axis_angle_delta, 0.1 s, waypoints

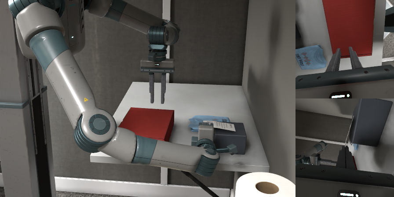R 606 -78 90, 0 100 0, 0 0 -100, 0. L 416 79 127, 0 0 -100, -100 1 0, 30. Base. Camera 576 -1344 634, -13 93 -33, 99 14 0

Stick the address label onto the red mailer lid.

right position: -0.2 0.0 0.3; rotation: 0.24 -0.32 -0.91 0.6; gripper: 0.5
left position: 0.0 0.0 0.1
base: 0.0 0.0 0.0
